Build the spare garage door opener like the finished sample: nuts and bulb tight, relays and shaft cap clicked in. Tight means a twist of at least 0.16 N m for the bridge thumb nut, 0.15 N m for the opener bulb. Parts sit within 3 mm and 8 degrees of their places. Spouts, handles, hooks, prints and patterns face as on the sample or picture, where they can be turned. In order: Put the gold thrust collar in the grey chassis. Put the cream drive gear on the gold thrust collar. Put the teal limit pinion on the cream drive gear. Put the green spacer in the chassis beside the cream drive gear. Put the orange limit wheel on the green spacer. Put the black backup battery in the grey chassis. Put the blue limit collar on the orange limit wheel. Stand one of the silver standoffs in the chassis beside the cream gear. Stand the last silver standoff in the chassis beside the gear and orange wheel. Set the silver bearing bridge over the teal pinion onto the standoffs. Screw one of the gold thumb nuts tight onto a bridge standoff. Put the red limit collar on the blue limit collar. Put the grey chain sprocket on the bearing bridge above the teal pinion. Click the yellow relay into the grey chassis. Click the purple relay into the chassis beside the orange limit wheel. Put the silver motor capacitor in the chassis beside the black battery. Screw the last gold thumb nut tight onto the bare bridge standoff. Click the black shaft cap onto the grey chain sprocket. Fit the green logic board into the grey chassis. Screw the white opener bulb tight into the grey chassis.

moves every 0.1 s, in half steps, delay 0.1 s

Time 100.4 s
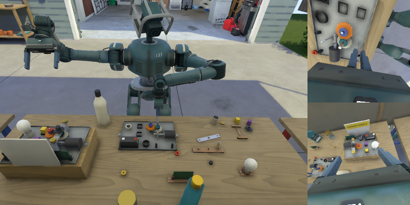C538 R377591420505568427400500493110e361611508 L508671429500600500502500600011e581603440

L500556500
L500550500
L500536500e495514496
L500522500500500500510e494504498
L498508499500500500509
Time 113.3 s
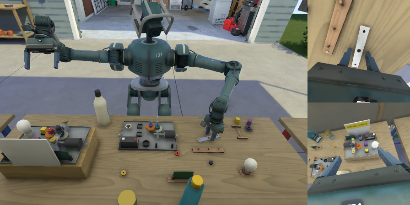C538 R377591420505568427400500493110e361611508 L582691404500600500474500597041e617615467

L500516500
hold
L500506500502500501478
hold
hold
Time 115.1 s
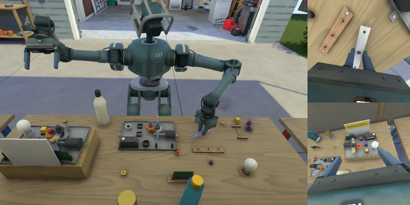C538 R377591420505568427400500493110e361611508 L568682406500600500451500587023e614612463

L425478512501462498500
L425478512501462498500
L426478510502462501500
L427478512499462502500e465482470
L426478513500462500500e462480470
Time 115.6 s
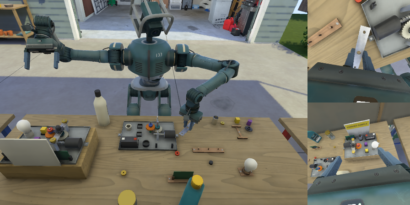C538 R376591420505568427400500493110e361611508 L548676409500600500424500566023e606609455

L426476513500462500500e458482469
L427478512500462500500e452480470
L427476512500464500500e449480470
L427478512500464500500
L426476510502462501500
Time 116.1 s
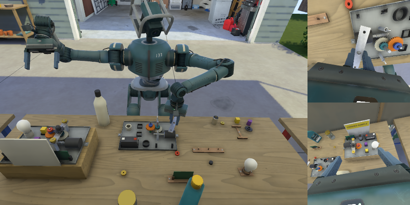C538 R377591420505568427400500493110e361611508 L528670412500600500407500536023e594603447

L430480511500464500500
L433480511500466500500
L448484508500474500500
L465490506500482500500
L483496502
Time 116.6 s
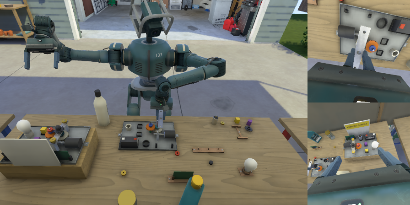C538 R376591420505568427400500493110e361611508 L510665414500600500400500506023e580600441

L494498501
hold
L502500501500498500500
hold
L500500500500500500500
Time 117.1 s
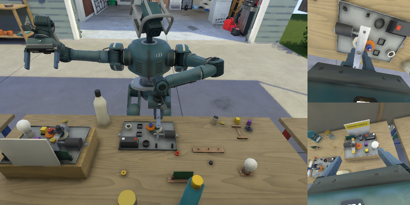C538 R377591420505568427400500493110e361611508 L508664415500600500400500502023e578599440

L500502500
L497514500
L497528500
L497530500
L500524500
L500516500500498500500
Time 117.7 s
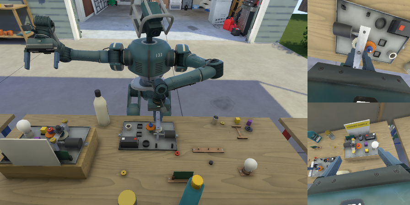C538 R376591420505568427400500493110e361611508 L507669415500600500400500502023e578601439

L500514500
hold
hold
hold
L500516500
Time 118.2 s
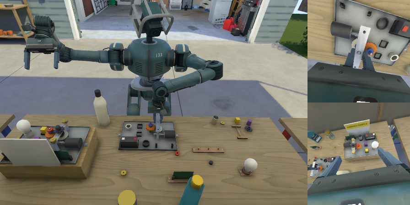C538 R377591420505568427400500493110e361611508 L507672415500600500400500501023e578603439

L500532500
L500536500
L500526500500500500510
L500514500500500500509
hold
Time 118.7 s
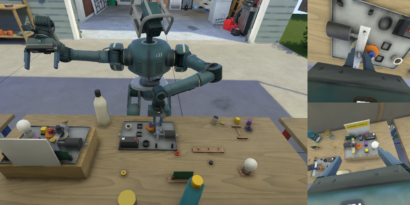C538 R377591420505568427400500493110e361611508 L507678415500600500400500501026e577606438

hold
hold
hold
L500480500
L503458500
L518438504500496500500e522462514
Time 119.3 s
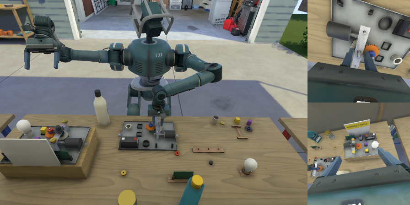C538 R377591420505568427400500493110e361611508 L507676415500600501400500501032e577606438

L538432510500492500507
L567454512500486500500
L592488516500480500500
L604506516500478500500
L606510517500478500500
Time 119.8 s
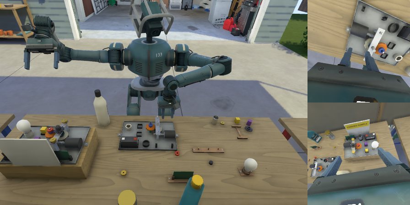C538 R376591420505568427400500493110e361611508 L521665417500600500400500491039e590599445

L605510519500478500500
L605510519500476500500
L603510517500476500500e570510573
L603510517501478498500
L603510517501478498500
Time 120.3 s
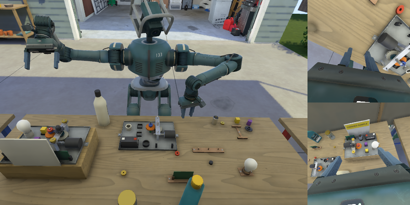C538 R377591420505568427400500493110e361611508 L552668423499600500405499469039e612603463

L605510519500478500500
L603510517500478500500
L603510517500478500500
L602510516500476500500
L604510516501476498500
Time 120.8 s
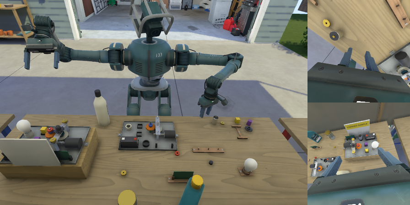C538 R377591420505568427400500493110e361611508 L577670427499600500412499452039e626610485

L603510517501478498500
L602512516500478500500
L596516514500480500500
L584524513500482500500
L554532509500488500500
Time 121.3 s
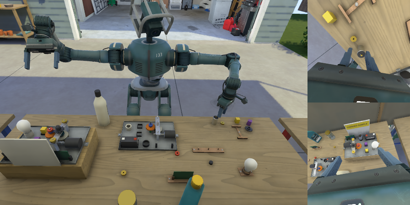C538 R377591420505568427400500493110e361611508 L606674432499600500425499433039e630617503

L523534503
L506524499
hold
hold
hold
L498520499
